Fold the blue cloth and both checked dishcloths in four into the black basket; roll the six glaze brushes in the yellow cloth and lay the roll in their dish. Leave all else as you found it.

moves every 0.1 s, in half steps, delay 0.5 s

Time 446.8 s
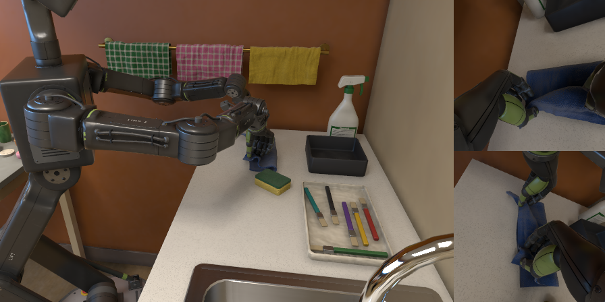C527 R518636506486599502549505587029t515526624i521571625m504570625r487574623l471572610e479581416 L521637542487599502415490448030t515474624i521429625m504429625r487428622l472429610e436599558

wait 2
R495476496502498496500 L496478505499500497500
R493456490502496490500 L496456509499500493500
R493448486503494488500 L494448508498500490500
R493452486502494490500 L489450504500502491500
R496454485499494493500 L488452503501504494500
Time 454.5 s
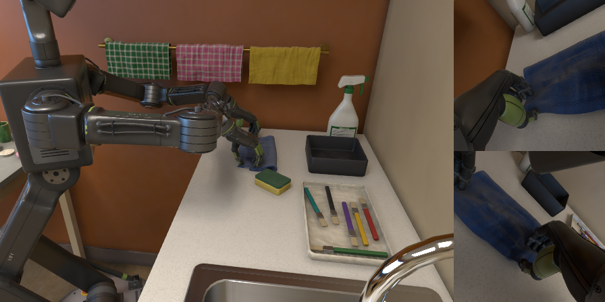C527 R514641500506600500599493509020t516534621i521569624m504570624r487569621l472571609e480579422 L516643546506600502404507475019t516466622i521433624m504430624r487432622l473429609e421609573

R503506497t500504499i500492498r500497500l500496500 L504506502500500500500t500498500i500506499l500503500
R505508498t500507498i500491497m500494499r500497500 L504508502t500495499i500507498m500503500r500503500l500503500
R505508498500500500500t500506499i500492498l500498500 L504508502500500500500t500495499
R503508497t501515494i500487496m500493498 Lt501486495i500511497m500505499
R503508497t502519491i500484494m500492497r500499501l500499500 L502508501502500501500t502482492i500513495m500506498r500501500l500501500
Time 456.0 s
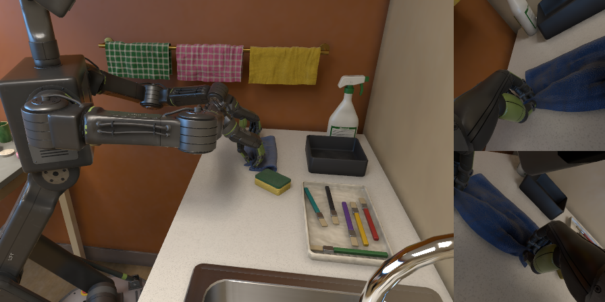C527 R517641501510600501599490509000t518546620i521562625m504560624r488556621l472559609e480579423 L519643547510599502404510475000t517456621i522441625m505442624r487444622l473443609e422609572

R499508497t502525486 Li496522491m500511496
hold
Lr500501500
Lt499470484i490520492m501509496r500502500l500501500
R503500497 L502498496
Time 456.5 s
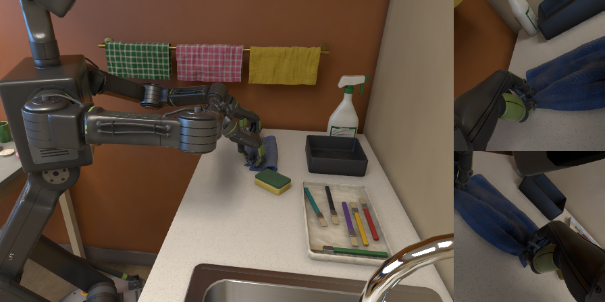C527 R517641501511599501599489509000t518546620i520562625m504559625r488555621l472557609e480579423 L519643547511599503404512475000t519456621i524441625m504442625r487447622l473445609e422609572

R510488498498500504500 L509486495500500504500t499470483i491521491l500502500
R515476496i499478491m500489495 L513478495t501470483i494524490m501509496r500501500
R515470496501500503500m500488495r500499500 L515470496500500504500
R515470496501500503500 L516468494l500501500
R517470497l500499500 L516470494t502470482i500526488m501510495r500501500
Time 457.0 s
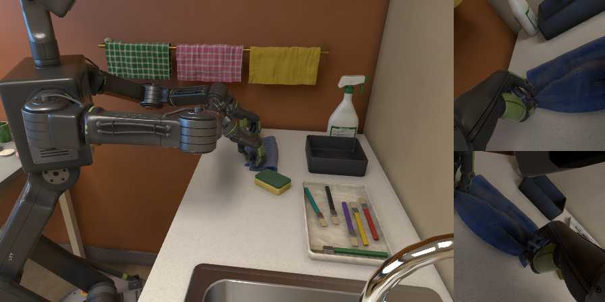C527 R517641501511599501599489508000t518546620i521562625m504559625r488555621l472557609e480579423 L519642547511599502404511475000t520456622i527441626m504446624r487448622l473446609e422609572

R520474496 L518474495
R521476497 L521474497i501526489
R524478496 L524476496
R524478496 L525480494
R527482495e501488507 L525480494
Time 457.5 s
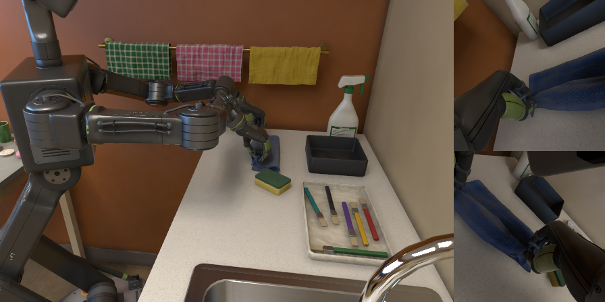C527 R522635500508600500599492508000t516546620i518562625m503559625r488554621l472557609e480577422 L524637546508600502404508475000t519455622i519440627m504446625r487450622l473448609e427605569

R527484495 L527484495
R527488495t503526485 L528486495
R528492495 L528490495
R521494497 L520492496
R508496497 L505496498
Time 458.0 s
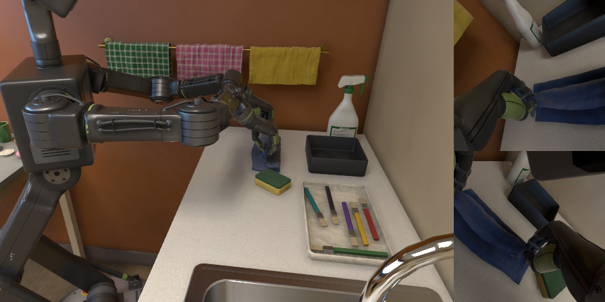C527 R529629499508600500599492508000t516546620i518562625m503559625r488554621l472556609e480574422 L531631545508600502404508475000t519455622i519440627m504446625r487450622l473448609e432600565

hold
hold
hold
hold
R508502497499500502500 L504504500498500504500
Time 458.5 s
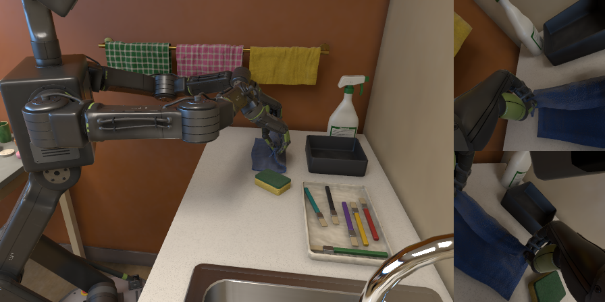C527 R536627498508600500599492508000t516546620i518562625m503559625r488554621l472556609e480573423 L538629544507600502404508475000t519455622i519440627m504446625r487450622l473448609e437595558

R517506497500500504500 L511508501498498505500
R517510497499500506500 L510510498498498504500
R512510497500500504500 L505512498498500504500
R505510498500500504500 L502512501498500504500
R501510498500502504500 L497510501500500504500
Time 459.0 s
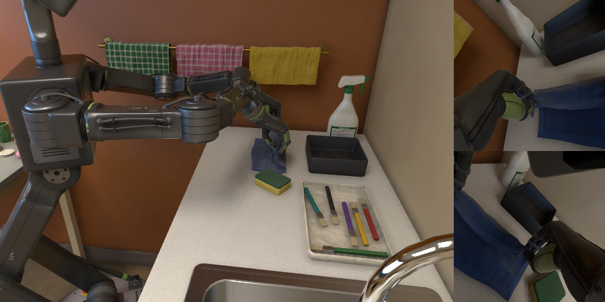C527 R536627498508600500599492508000t516546620i518562625m503559625r488554621l472556609e480573423 L538629545507600502404508475000t519455622i519440627m504446625r487450622l473448609e437595558

R496512500 L494512499500500504500
R491514500499500502500 L494514499498500504500
R487516499500498504500 L488514501498500504500
R485514500500500504500 L487512500
R489508499 L490508502
